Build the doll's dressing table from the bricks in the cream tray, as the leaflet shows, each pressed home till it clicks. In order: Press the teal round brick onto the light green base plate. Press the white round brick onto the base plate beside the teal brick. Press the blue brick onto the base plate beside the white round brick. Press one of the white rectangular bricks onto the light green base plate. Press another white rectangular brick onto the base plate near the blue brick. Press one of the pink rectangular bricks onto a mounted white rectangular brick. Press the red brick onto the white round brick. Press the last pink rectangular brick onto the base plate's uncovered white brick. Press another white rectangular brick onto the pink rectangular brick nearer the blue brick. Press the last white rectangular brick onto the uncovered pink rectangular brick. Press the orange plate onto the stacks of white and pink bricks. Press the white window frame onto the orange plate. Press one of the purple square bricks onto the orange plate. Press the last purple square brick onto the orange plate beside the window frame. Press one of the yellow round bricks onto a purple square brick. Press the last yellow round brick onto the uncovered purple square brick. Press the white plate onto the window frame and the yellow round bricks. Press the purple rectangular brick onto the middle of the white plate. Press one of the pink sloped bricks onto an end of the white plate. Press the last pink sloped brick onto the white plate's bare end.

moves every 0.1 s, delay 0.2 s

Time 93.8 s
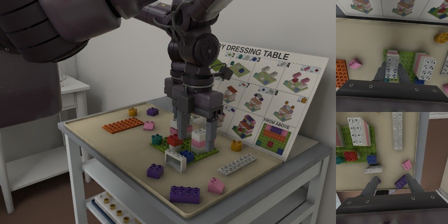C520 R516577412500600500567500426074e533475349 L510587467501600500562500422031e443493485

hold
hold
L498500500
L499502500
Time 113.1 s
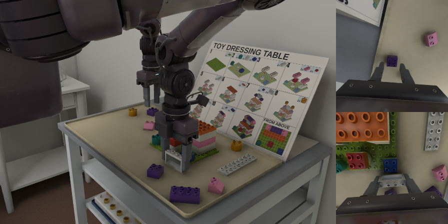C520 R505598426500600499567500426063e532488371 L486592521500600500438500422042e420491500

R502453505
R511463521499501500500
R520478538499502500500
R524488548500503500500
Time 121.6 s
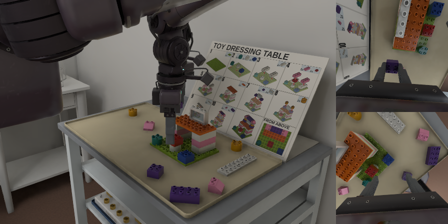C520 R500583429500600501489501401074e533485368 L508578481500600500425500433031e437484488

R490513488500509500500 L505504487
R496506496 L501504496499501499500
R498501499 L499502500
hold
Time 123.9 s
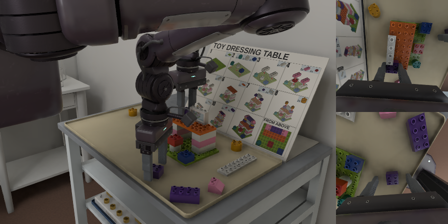C520 R493599418500600500462500407074e534497367 L514580470500600500422500437031e444486482

L499505500
L499507500
L499509500
hold
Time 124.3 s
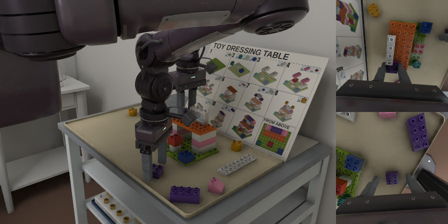C520 R492599418500600500462500407074e534497367 L514581470500600501422500437031e445487482

hold
L499503500
L499501500
L499500500
hold
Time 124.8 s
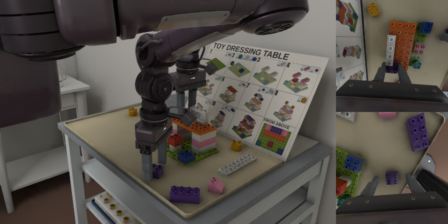C520 R492599418500600500462500407074e534497367 L514581470500600500422500437031e445487482

hold
R499499499500501500460 L499500499500500500515
R499499499500501500460 L499500499500500500507
R499499500500500500460
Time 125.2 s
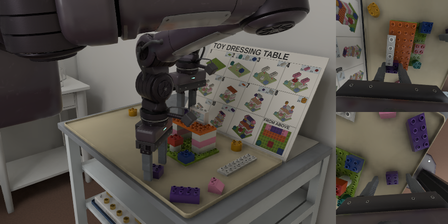C520 R493599418500600500462500407074e534497367 L514581470500600500422500437031e445487482

hold
R500500500500500500460
R499500499500500500460
R499500499500500500466
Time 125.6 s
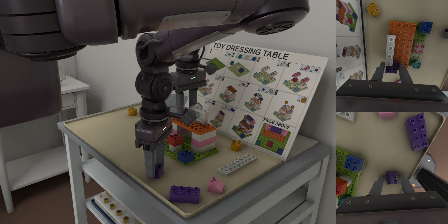C520 R493598418500600500462500408037e534497367 L514581470500600500422500437038e445487482

hold
hold
hold
R500493501 L497494502
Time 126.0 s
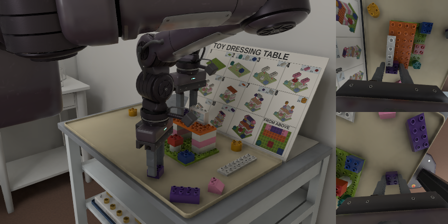C520 R493599418500600500462500408031e535497367 L514582470500600500422500437038e445487482

R503483503500501500500 L493485506500499500500
R511474510500505500500 L484484516500497500500
R522469521500510500500e498482499 L471493529500496499500
R532470530499513500500e494474506 L463503539499495500500e467498527
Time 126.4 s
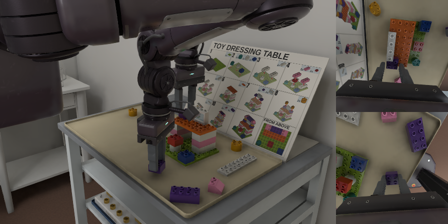C520 R494594419499600500460500408031e535495366 L512578472500600500423500436038e443486483

R537474535499515500500e492475512 L461509542499494500500e466501524
R539477536500516499500e492485514 L461512542500494500500e466504522
R540478535501516499500e493492516 L460513541500494500500e465507520
R539480533501516499500 L461513540500494500500e467507517
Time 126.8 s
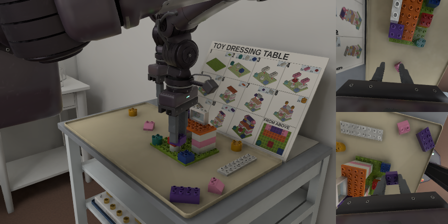C520 R509582432499600499442499418031e533485368 L496580489500600500428500430038e429484494

R537485532500515500500e488494525 L461513540500494500500e469506513
R530494526500512500500e487495525 L462513539500494500500
R519505516501508499500e492503519 L464513538501494500500
R509511506e497507511 L470512531501495500500
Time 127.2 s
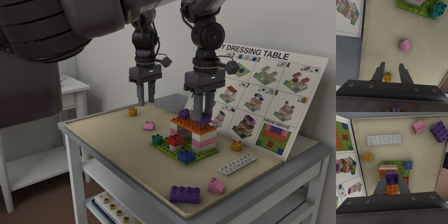C520 R526575447499600499425499434031e529481376 L479586507500600499435500424038e412486502

R503509500 L480511520500497500500
R501503498500500500500 L489508510500498501500
L496503503
R499500498
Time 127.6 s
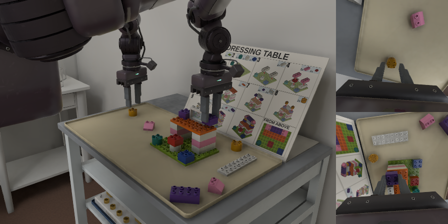C520 R529578451500600500422500438031e527482380 L468591519500600499440500420038e402489505

hold
hold
hold
hold
R500499498 L501498497
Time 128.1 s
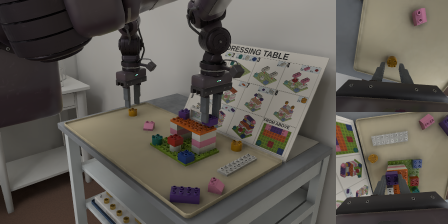C520 R529578451500600500422500438031e527482380 L468592520500600500440500420038e402489505

R500499497
hold
hold
hold
R499501500 L499507499500500500504
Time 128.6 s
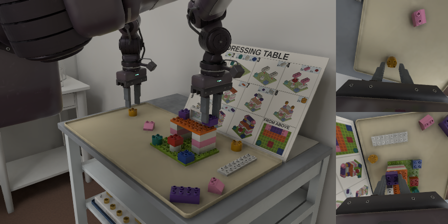C520 R529578450500600500422500438031e527482380 L468592519500600500440500420038e402489505

R498502501500501500500 L499515499
R498503501 L499516499
R498502500 L499513499
R499502498 L500506499501500499500
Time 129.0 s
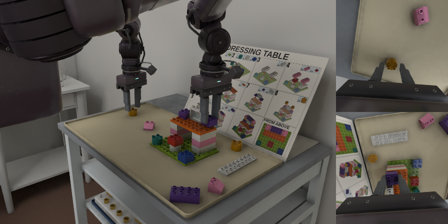C520 R529579451500600500421500439031e527483381 L468596519500600499440499420042e403491505

R499502498 L500501498
R500502498
R500502499
R500503499
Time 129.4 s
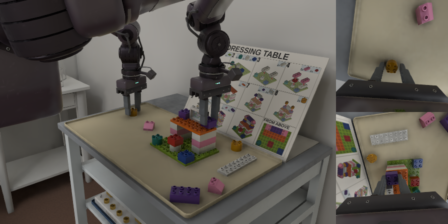C520 R528580451500600500421500439031e527484381 L468599519500600500440500420042e403493506

R500505498
R500507498
R500508498
R500507498
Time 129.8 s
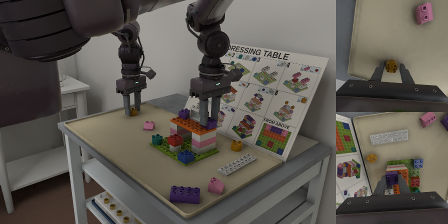C520 R529580451500600500421500438031e527484381 L468599519501600500440500420042e403493505

hold
R500503498
R500501498
R500500498
hold
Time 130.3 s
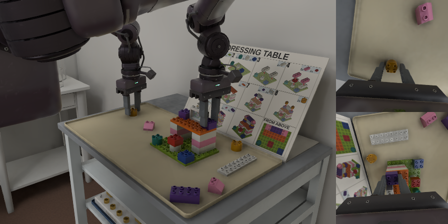C520 R529581451500600500421500438031e527484381 L468599519500600500440500420042e403493505

hold
R499500498500500500514 L499499499500500500460
R500500498500500500508 L499499499500500500460
L500499499500500500460
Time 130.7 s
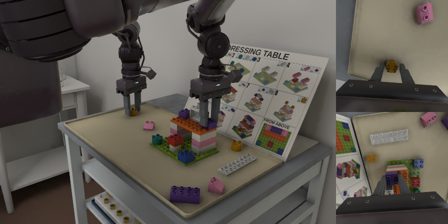C520 R529581451500600500421500438031e527484381 L468599519500600500440500420042e403493505

L500499498
hold
L500499499500500500468
R499499499 L499499499
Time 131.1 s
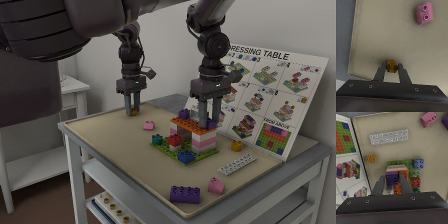C520 R529581451500600500421500439039e527484381 L468599519500600500440500420031e403493506

hold
R499494499 L501493497
R499486499 L504482494
R505481498500495500500 L513474485500502500500
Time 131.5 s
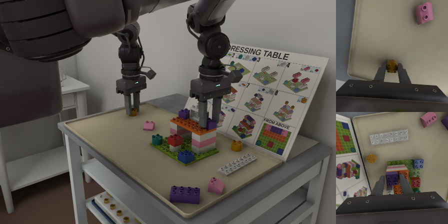C520 R529581451500600500421500439039e527484381 L468599519500600500440500420030e403493506

R516483498500487500500 L524471472500504501500
R527497499500478500500 L532473463500506501500
R536516501500470500500 L537478459500506500500e535490488
R537528501500469500500 L539481458500506500500e537489485
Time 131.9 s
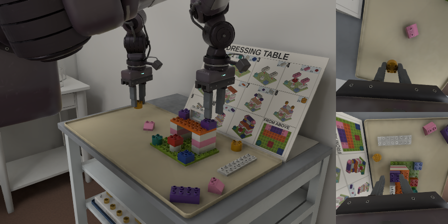C520 R533574451500600500430500428039e526481380 L476588511500600500437500422030e406489504

R532530501501472500500e498524513 L538481457500506500500
R522527499501480500500e500528510 L537481457500507500500
R510523498500490499500e500524507 L537481457500507500500
R502515498500497499500e498515507 L537482457500506500500
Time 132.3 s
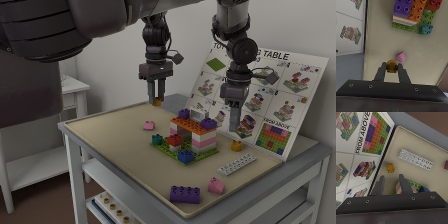C520 R548586452499600500467499406039e525486385 L493579493500600500430500429030e421484499

L535484459500506499500e538492469
R499500499 L529490466500505499500e532492470
L520497476500503500500e523498477
L511502487500502500500
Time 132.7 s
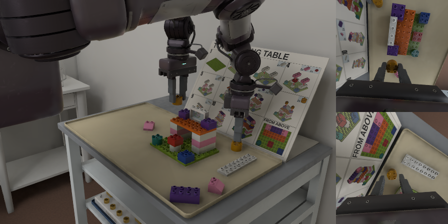C520 R550592452500600500472499404039e525492387 L509572475500600500423500436030e437480487

L503504495
L499503500
hold
hold
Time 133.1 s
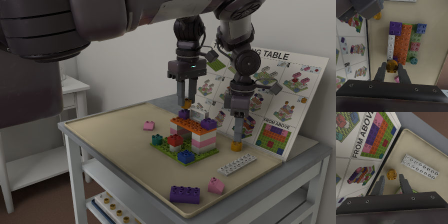C520 R550592452500600500472500404039e525492387 L514573470500600500422500438030e443480481

L499499499
hold
hold
hold
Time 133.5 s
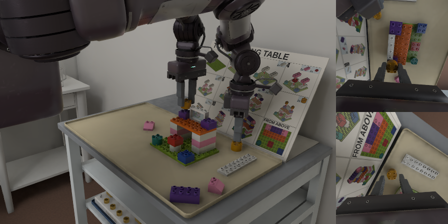C520 R550592452500600500472500404039e525492386 L514573470500600500422500438030e443480481

R498499500 L497500501
hold
hold
hold
R499507499 L500501498
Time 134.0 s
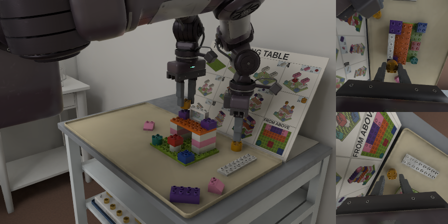C520 R550592452500600500472500404039e525492387 L513574470500600500422500438030e443480482

R499515499 L500502497
R498516498 L500503498
R498512499 L500502499
R499506499 L499502499
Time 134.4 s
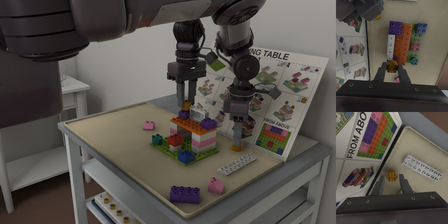C520 R550596452500600499472499404039e525495387 L514574470500600500422500438030e443481481

L498502499
L498502499
L499502499
L499503499
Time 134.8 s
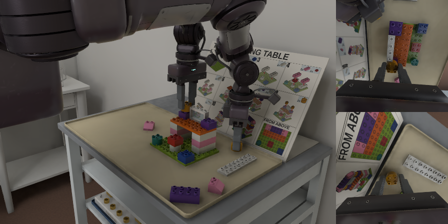C520 R550599452500600500472500404039e525497388 L514576470500600500422500438030e444481481

L499505500
L499507500
L499509500
R499500500
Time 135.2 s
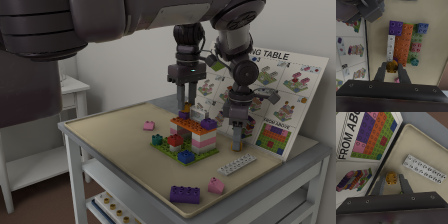C520 R550598452500600500472500404039e525497388 L514576470500600500422500438030e444482481

hold
L499504499
L499501499
hold
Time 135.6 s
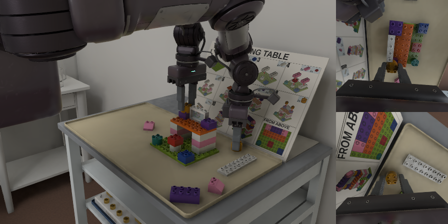C520 R549599452500600500472500404039e524497388 L514576470500600500422500438030e444482481

hold
hold
hold
L499499499
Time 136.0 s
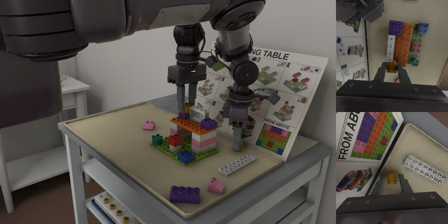C520 R550599452500600500472500404039e525497388 L514576470500600500422500438030e444482481

hold
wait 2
R499499499500499500461 L499499500500500500515
L499499500500500500507
hold
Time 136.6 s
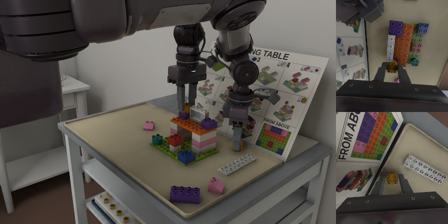C520 R550599452500600500472500404039e525497388 L514576470500600500422500438030e444482481

hold
hold
hold
L498499499
